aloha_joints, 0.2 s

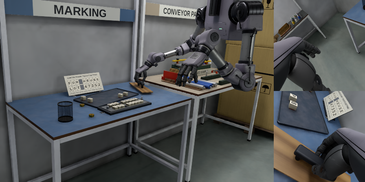R joints -22 49 97 48 -36 -1, 381 -513 59, 0 -1 -100, 99 11 0, 18, tips 15 31 124, 22 63 125, 5 64 124, -11 40 60, -27 38 54. L joints -4 7 139 -9 -101 23, 380 331 260, 1 0 -100, -91 -42 -1, 96, tips 15 12 123, 26 -105 124, 5 -106 125, -16 -106 122, -40 -102 103. Torso joints 509. Base. Camera 865 1355 501, -23 -94 -26, -97 22 5
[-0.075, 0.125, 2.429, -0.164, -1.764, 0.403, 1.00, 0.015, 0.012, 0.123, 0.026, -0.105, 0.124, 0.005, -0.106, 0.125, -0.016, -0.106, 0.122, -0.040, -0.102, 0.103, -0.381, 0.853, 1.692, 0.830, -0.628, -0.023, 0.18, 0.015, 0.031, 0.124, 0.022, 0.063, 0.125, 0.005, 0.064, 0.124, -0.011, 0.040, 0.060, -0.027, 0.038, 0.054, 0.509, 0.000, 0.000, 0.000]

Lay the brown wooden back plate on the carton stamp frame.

[-0.075, 0.121, 2.429, -0.167, -1.763, 0.400, 1.00, 0.015, 0.012, 0.123, 0.026, -0.105, 0.124, 0.005, -0.106, 0.125, -0.016, -0.106, 0.122, -0.040, -0.102, 0.103, -0.479, 1.004, 1.796, 0.817, -0.584, 0.157, 0.03, 0.019, 0.059, 0.113, 0.021, 0.047, 0.119, 0.005, 0.050, 0.119, -0.011, 0.041, 0.057, -0.027, 0.039, 0.052, 0.510, 0.000, 0.000, 0.000]
